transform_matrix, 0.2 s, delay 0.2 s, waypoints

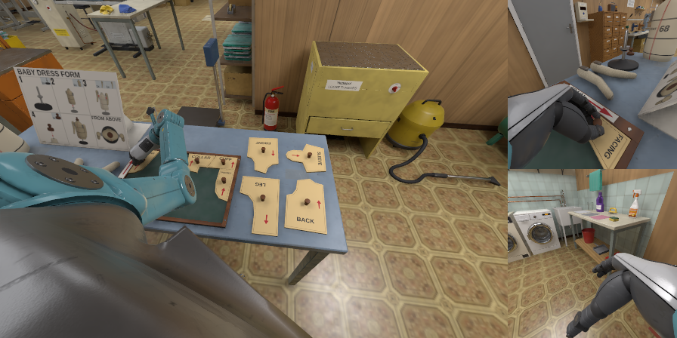R 294 -311 89, 64 -18 -75, -33 -94 -6, 96, tips 15 -12 123, 21 106 124, 4 106 125. L 254 702 32, -4 58 -81, 99 10 3, 11, tips 15 -32 125, 21 -60 126, 4 -56 125. Base. Head 38 50. Camera 126 47 565, 50 39 -77, 61 -79 0
right matrix: 0.695 -0.332 0.638 0.294 -0.285 -0.942 -0.179 -0.311 0.660 -0.057 -0.749 0.089; gripper: 0.096; thumb: 0.015 -0.012 0.123; index: 0.021 0.106 0.124; middle: 0.004 0.106 0.125
left matrix: -0.094 0.995 -0.037 0.254 0.805 0.098 0.585 0.702 0.586 0.025 -0.810 0.032; gripper: 0.011; thumb: 0.015 -0.032 0.125; index: 0.021 -0.060 0.126; middle: 0.004 -0.056 0.125
base: 0.000 0.000 0.000
head: 0.657 0.880

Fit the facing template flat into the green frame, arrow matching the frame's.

right matrix: 0.692 -0.332 0.641 0.294 -0.287 -0.941 -0.177 -0.311 0.662 -0.062 -0.747 0.089
left matrix: -0.097 0.994 -0.050 0.254 0.800 0.107 0.590 0.702 0.592 0.017 -0.806 0.032; gripper: 0.017; thumb: 0.016 -0.028 0.125; index: 0.021 -0.063 0.126; middle: 0.004 -0.059 0.125
base: 0.000 0.000 -0.001
head: 0.650 0.882
